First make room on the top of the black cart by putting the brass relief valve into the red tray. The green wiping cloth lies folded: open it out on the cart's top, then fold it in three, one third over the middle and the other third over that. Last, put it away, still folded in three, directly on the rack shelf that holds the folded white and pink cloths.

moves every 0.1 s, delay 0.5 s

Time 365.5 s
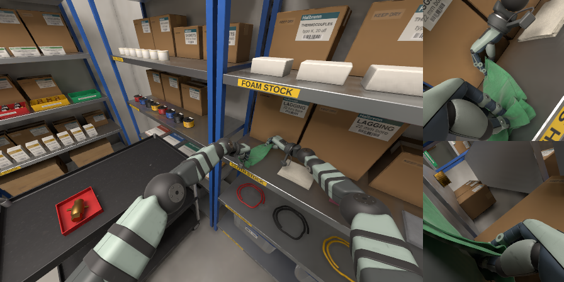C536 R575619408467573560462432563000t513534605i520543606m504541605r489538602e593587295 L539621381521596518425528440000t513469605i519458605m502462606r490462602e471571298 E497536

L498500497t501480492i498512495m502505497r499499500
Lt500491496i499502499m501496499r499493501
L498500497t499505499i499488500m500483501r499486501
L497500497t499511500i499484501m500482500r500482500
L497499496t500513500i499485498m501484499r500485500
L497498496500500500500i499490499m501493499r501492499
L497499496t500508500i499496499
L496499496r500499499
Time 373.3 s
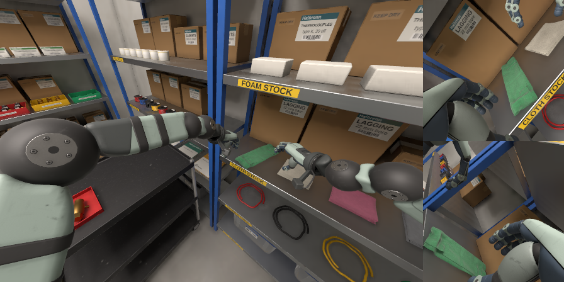C536 R561588346489587549481450584053t512507605i518572605m503572605r489573602e621568255 L516590360512599512430517430052t512493604i517428605m504428605r489428602e446529286 E497536

hold
hold
hold
hold
hold
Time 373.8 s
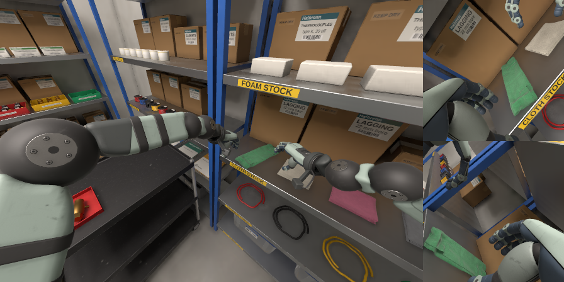C536 R561588346489587549481450585053t512507605i518572605m503572605r489573602e621568255 L516590360512599512430517430052t512493604i517428605m504428605r489428602e446529286 E497536

hold
hold
hold
hold
hold
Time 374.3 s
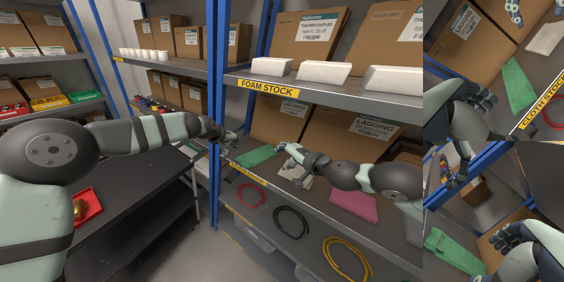C536 R561588346489587549481450585053t512507605i518572605m503572605r489573602e621568255 L516590360512599512430517430052t512493604i517428605m504428605r489428602e446529286 E497536

done
